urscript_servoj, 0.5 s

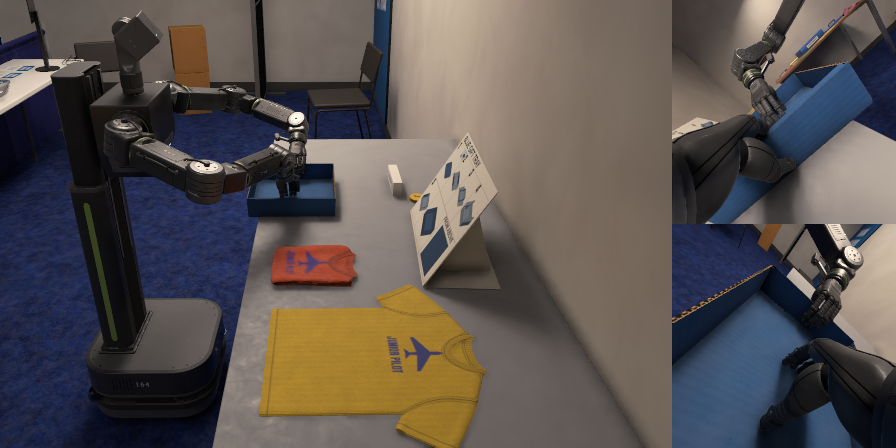R joints 78 39 -88 99 95 -51 -26, 496 -47 14, 1 -1 -100, 16 99 0, 69, tips 10 2 106, 18 82 106, 4 86 105, -11 85 103, -23 84 88. L joints 71 51 -84 85 136 -58 -79, 513 144 19, -1 -34 -94, 2 94 -34, 7, tips 14 -38 103, 17 -58 105, 3 -58 105, -10 -58 102, -22 -63 91. Torso joints 610. Base. Camera 628 -1746 808, 2 89 -46, 100 -2 1
servoj([1.3665, 0.6834, -1.5443, 1.7288, 1.6593, -0.8978, -0.4614]) # right
rq_move(36) # right
set_thumb([0.010, 0.002, 0.106]) # right
set_index([0.018, 0.082, 0.106]) # right
set_middle([0.004, 0.086, 0.105]) # right
set_ring([-0.011, 0.085, 0.103]) # right
set_little([-0.023, 0.084, 0.088]) # right
servoj([1.2461, 0.8927, -1.4617, 1.4818, 2.3683, -1.0041, -1.3832]) # left
rq_move(233) # left
set_thumb([0.014, -0.038, 0.103]) # left
set_index([0.017, -0.058, 0.105]) # left
set_middle([0.003, -0.058, 0.105]) # left
set_ring([-0.010, -0.058, 0.102]) # left
set_little([-0.022, -0.063, 0.091]) # left
set_torso([0.610])
set_base([0.000, 0.000, 0.0000])

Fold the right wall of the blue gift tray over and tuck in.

servoj([1.3443, 0.6853, -1.5509, 1.7174, 1.6602, -0.8849, -0.4816]) # right
rq_move(26) # right
set_thumb([0.013, -0.002, 0.106]) # right
set_index([0.017, 0.082, 0.106]) # right
set_middle([0.004, 0.084, 0.106]) # right
set_little([-0.023, 0.085, 0.088]) # right
servoj([1.2281, 0.9010, -1.4401, 1.4699, 2.4068, -1.0052, -1.4049]) # left
rq_move(253) # left
set_thumb([0.020, -0.073, 0.077]) # left
set_index([0.017, -0.047, 0.102]) # left
set_middle([0.004, -0.053, 0.103]) # left
set_ring([-0.010, -0.053, 0.101]) # left
set_little([-0.022, -0.058, 0.092]) # left
